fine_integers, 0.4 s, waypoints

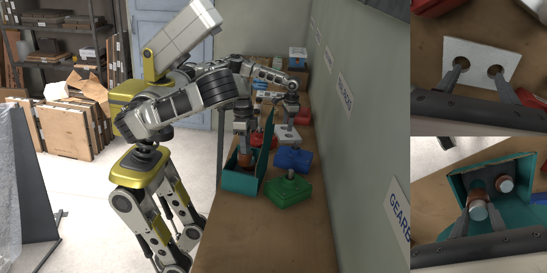R 348 7 162, 13 -1 -99, 9 100 0, 36. L 484 459 56, 0 0 -100, -32 95 0, 68. Base. Camera 465 -952 718, -23 85 -47, 96 27 1
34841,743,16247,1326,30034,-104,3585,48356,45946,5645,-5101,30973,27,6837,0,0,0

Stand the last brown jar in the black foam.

34937,786,10468,1331,30032,-106,0,48359,45942,5641,-5102,30975,26,6837,1,2,1
